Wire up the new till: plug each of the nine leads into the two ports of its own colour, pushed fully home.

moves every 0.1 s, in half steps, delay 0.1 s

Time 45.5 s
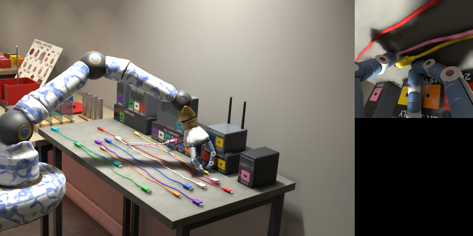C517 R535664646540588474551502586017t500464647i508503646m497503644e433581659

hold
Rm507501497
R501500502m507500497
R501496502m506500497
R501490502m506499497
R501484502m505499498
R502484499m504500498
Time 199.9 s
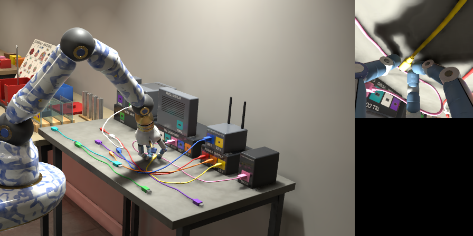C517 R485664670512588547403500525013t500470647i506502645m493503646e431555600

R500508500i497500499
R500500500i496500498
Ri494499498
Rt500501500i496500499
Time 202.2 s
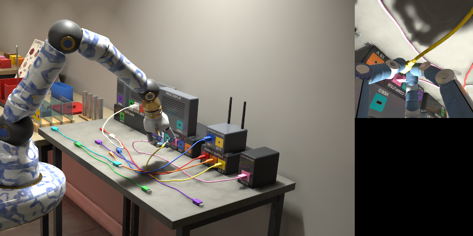C517 R499646658522588543411500546004t500479645i502501645m493501647e421550599

R570446435500532500500
R570448435500532500500
R572460432500532500500
R575480429502534499500t500529482i466481462m540480457
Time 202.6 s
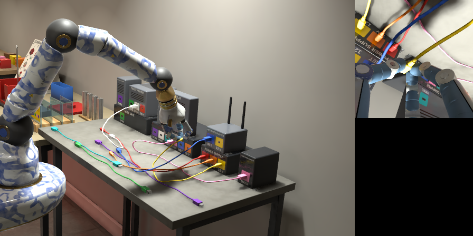C517 R515636643531588536425500566004t500479645i502501645m493501647e422550598

R572502447501530497500t500529483i466481463m540480458
R569518478499522498500m540480457
R557522505500512500500t500532479i463479456m543479450
R543514519t500535476i461478450m545477444
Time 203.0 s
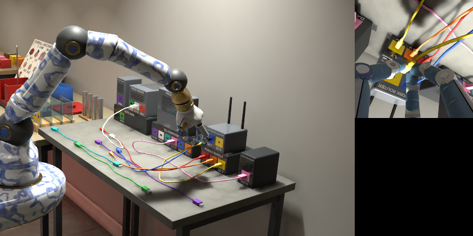C517 R529639636537588531437499578004t500479644i502501645m493501647e431555598

R526504519499502498500
Rt500533478i462478454m544478448
R501500502t500528483i466481463m540480458
Rt500525486i469482469m537482464
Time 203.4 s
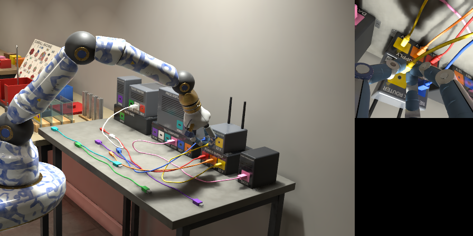C517 R533639639537588530438500578004t500480644i502501645m493501647e434557600

hold
R501500502
R504500505500498500500
R505500509500496500500
R505500509500494500500
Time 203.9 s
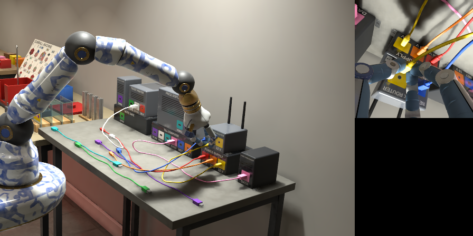C517 R533639639537588531437500577004t500479644i502501645m493501647e434558600

R507498508500494500500
R507498508500496500500
R506498511500496500500
R505498509500496500500
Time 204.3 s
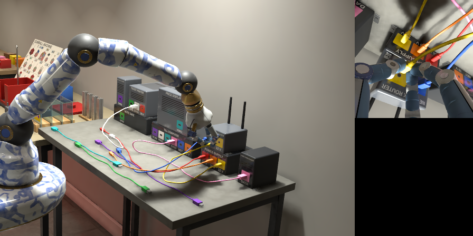C517 R535639641536588532434500575004t500479644i502501645m493501647e436560600

R507500508
R509500507500498500500
R508500506
R508500506
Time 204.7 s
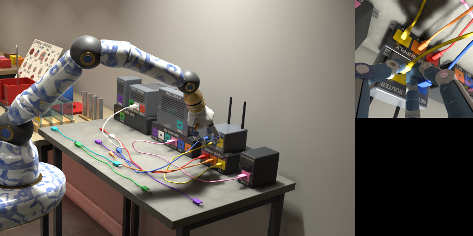C517 R536639643535588533432500574004t500479644i502501645m493501647e438561601

R508500506
R508500506
R509500507t500527485i467481466m539481461
R511500507t500530481i464480459m542479454
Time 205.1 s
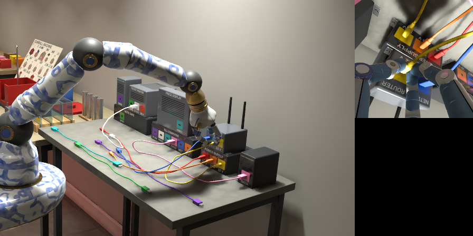C517 R538639644535588533432499574004t500479644i502501645m493501647e440562602

R513500508t500533478i462478453m544478447
R500502500t500535476i461478449m544477444
hold
Ri461478450m545477444
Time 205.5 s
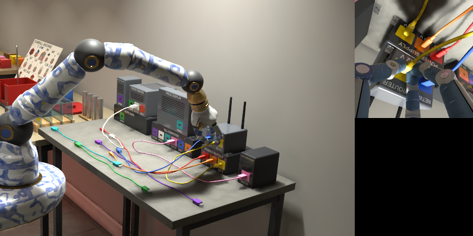C517 R538640645535588533432500574003t500480644i501501644m493501647e440562602

hold
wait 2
R503500501t500531481i464479458m543479452
R506500506t500528483i466480463m541480457
R510500509t500526485i468481466m539481461
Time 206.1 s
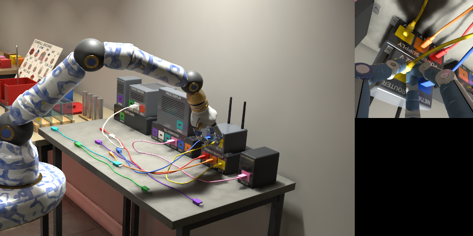C517 R538639645535588533432500574003t500480644i502501645m493501647e440563602

R512502511t500530482i465479460m542479454
R512502511t500533478i462478453m544478447
R512502511t500534477i461477450m544477444
hold
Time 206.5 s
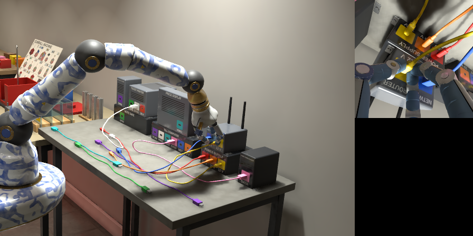C517 R539640645535588532433500574003t500481644i502502645m494501647e441564603

R510502509
R506502504
R500500500
R500500500
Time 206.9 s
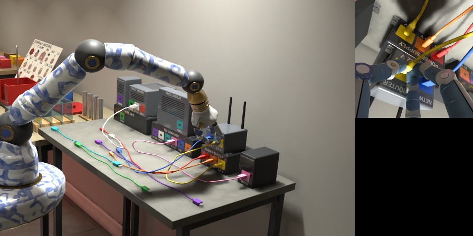C517 R539639645535588532433500574003t500480644i502501645m493501647e440563602

Rt500534477
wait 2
Rt500500498i486492488m521491483
Rt500486500i502501500m503501497
Rt500482499
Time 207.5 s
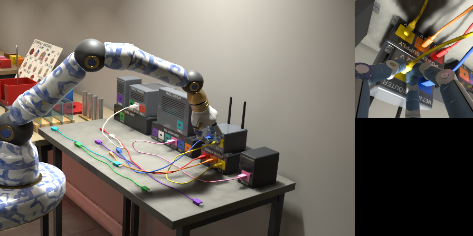C517 R538639645535588533432500574007t500476644i503501644m493501647e440563602

Rt500483499
Rt500498501
Rt500507502
hold
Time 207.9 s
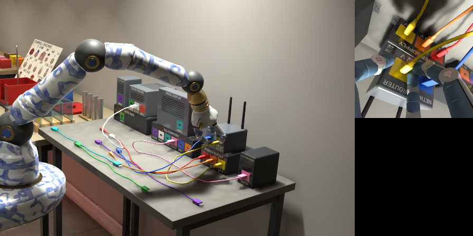C517 R539640645535588533432500574016t500466644i505503645m492503646e440563602

Rt500505502
hold
Rt500500501
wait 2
R490488495
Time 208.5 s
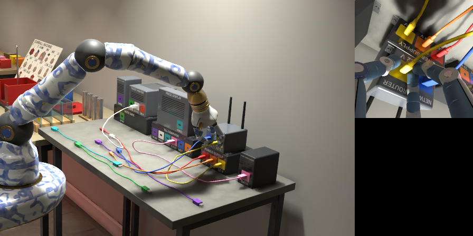C517 R539640645535588533432500574013t500470646i505503645m492503646e440563602

R474476492500496500500
R453468500500486500500i498499499
R438472511500476500500
R426486518498470501500
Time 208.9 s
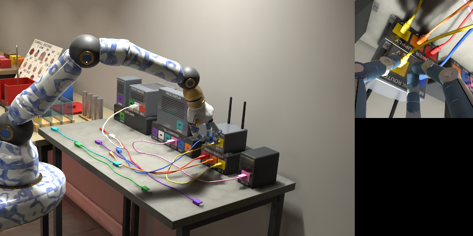C517 R532634645533587535427500569013t500470646i506502645m493503646e433557599

R419500522498466501500
R416512525501464502500
R416520525501462502500
R418524525499462503500
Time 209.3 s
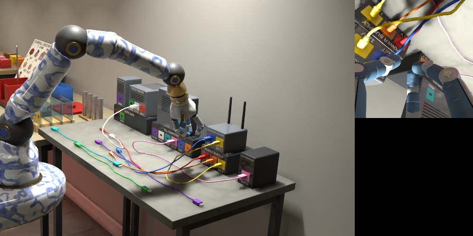C517 R514635650524587542413500549013t500470646i506502645m493503646e425552596

R418528527499462503500
R418530527501464502500
R418530525501464502500e488496483
R418530525499462503500e496504470
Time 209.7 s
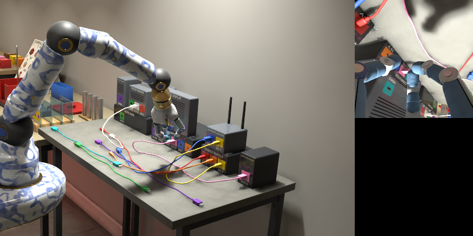C517 R495641656512588547403500523013t500470646i506502645m493503646e421550593

R419530524499462503500e504512458
R419528524501464502500e511518452
R419528524500464500500e517524452
R419528524500464500500e524530453
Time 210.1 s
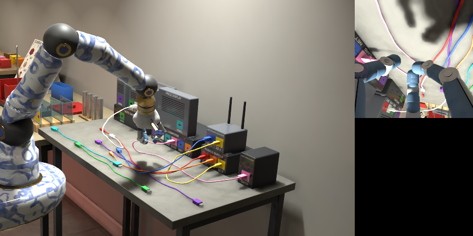C517 R477647661498588548400501495013t500470646i506502645m493503646e422553584

R420526526501464502500e530536458
R420526526499464503500e535540462
R419526524498464501500e534536475
R430524523501468502500e530528487
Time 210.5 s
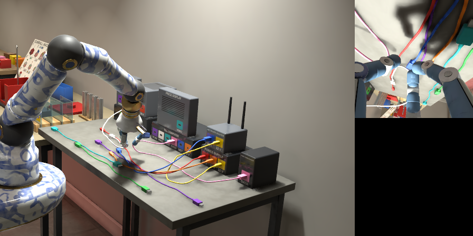C517 R459653667485588545405500469013t500470646i506502645m493503646e429561577

R441524519501474502500e532528493
R463528511501484502500e528524496
R483528506e520516502
R494518502500498500500
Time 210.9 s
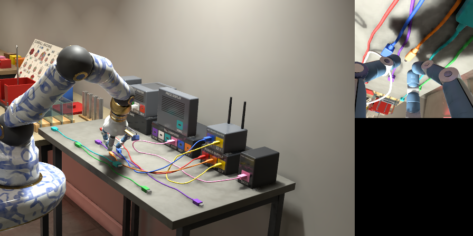C517 R448658670478588543411500454013t500470646i506502645m493503646e435566576

hold
hold
hold
R499500503502502499500
R495502504503504497500
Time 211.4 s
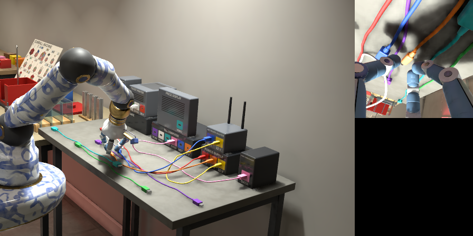C517 R447660671478588543412500453013t500470646i506502645m493503646e435566577

R491502503502506495500
R489502504502508495500
R491504503502506495500
R495508504
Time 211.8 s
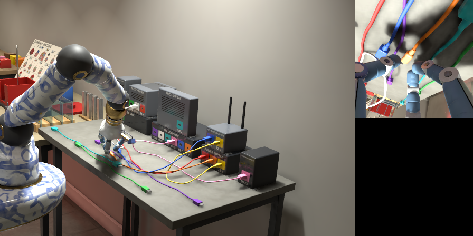C517 R445661672483587545409504458013t500470646i506502645m493503646e432563577

R498510501
R500510500
R500510500
R500508500t500499500
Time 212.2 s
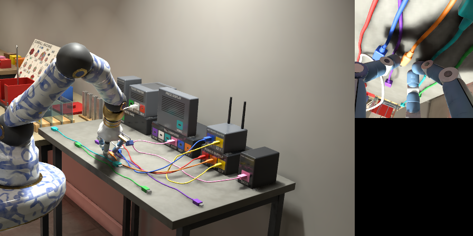C517 R445663672484587546409505458013t500470646i506502645m493503646e433563578

R500506500
R500506500
R501508502
R501498502i498501499
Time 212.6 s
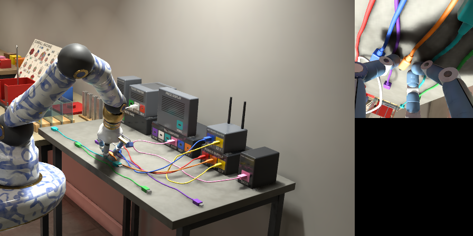C517 R445664672484587546409505458013t500469646i504502644m492502646e433563579

Ri498501499
R500500500i498501499
Ri498500499
hold
Ri499500500
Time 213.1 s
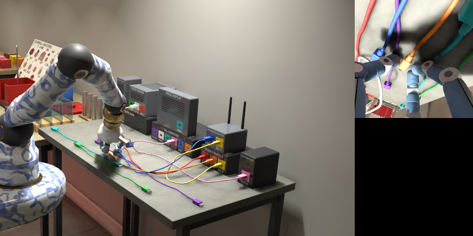C517 R445664672484587546409505458014t500470646i505502644m492503646e433563578

R500498500
R500494500
R500490500
R500486500i498500499
R500486500
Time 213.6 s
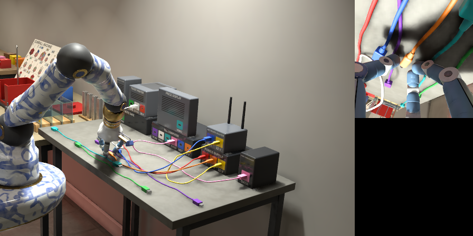C517 R445662672484587546409505458014t500470646i506502645m493503646e432563578

R500488500
R500490500
hold
hold
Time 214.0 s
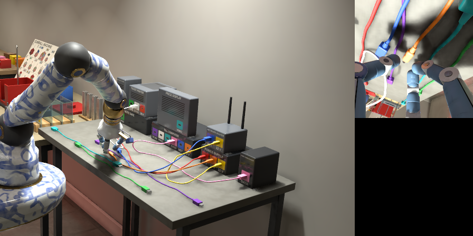C517 R445660672484587546409505458014t500470646i506502645m493503646e431562577

hold
R500502500501500502500
R499506498499496503500
R501508497499496503500
R502510499
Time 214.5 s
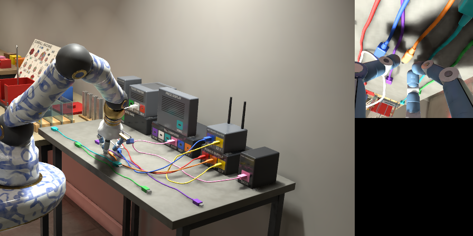C517 R445661671482587545410504457014t500470646i506502645m493503646e433564577

R500510500
R498510501
R500508500
R500506500
